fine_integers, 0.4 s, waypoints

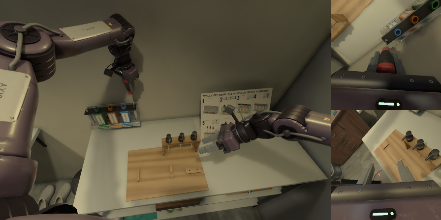R 447 -36 308, -16 73 -67, 91 -16 -38, 56. L 641 350 348, 7 3 -100, 33 94 5, 29. Base. Head 16 47. Camera 134 23 809, 65 19 -73, 28 -96 0
44702,-3632,30768,-19015,-13611,-4139,5572,64119,35002,34844,5159,30297,673,2882,0,0,0,2798,8197

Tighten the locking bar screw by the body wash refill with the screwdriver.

44773,-3623,30763,-18987,-13617,-4160,5572,64388,34907,34751,-8812,29367,195,0,-10,-1,-1,2798,8197
